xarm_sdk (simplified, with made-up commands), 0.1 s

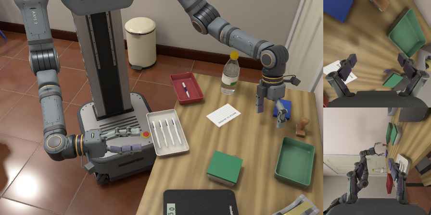R 571 -38 760, 26 97 0, 0 0 -100, 62. L 603 435 697, 31 -1 -95, 95 -8 31, 106. Camera 1108 -155 1435, -67 25 -70, 36 93 -1
right.set_servo_cartesian([570.8, -37.5, 760.3, -90.0, 0.0, -15.0])
right.set_gripper_position(497)
left.set_servo_cartesian([603.2, 435.4, 697.3, 162.2, -0.7, 85.6])
left.set_gripper_position(850)

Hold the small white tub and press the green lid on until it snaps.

right.set_servo_cartesian([570.6, -37.5, 760.2, -90.0, 0.0, -15.0])
left.set_servo_cartesian([586.9, 474.6, 688.6, 164.6, -7.3, 77.4])
